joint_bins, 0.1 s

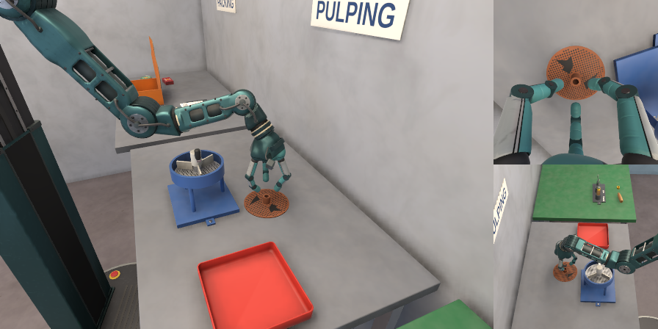R joints 1 28 75 -21 -70 -147, 594 -47 71, 0 0 -100, -84 54 0, 46, tips 0 -31 152, 27 16 152, -27 16 152. Torso joints 744. Camera 501 -715 548, 5 85 -52, 100 -7 -2

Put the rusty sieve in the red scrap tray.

128 128 123 127 133 130 80 128 128 128 128 128 128 128 128 128 128
